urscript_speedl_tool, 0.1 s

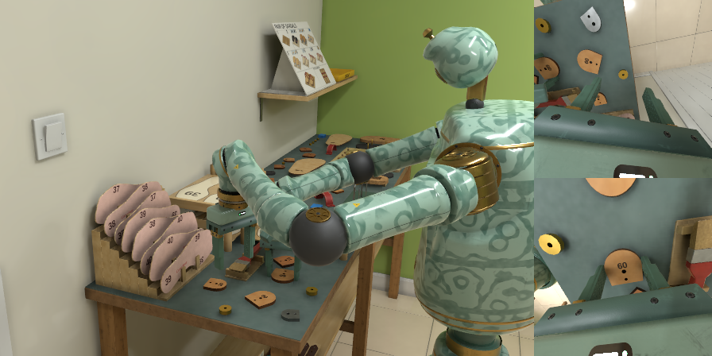R 52 632 1224, 1 100 -1, -96 1 29, 59. L -60 501 1040, 0 100 1, -72 0 -69, 71. Base. Camera 645, 1 30 95, 100 -2 0

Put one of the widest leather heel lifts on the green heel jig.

speedl(in_tool([0.000, 0.000, 0.000, 0.00, 0.00, 0.00]), a=5) # right
rq_move(203) # right
speedl(in_tool([-0.002, -0.004, 0.002, 0.00, 0.00, 0.00]), a=5) # left
rq_move(90) # left
set_base([0.000, 0.000, 0.00])
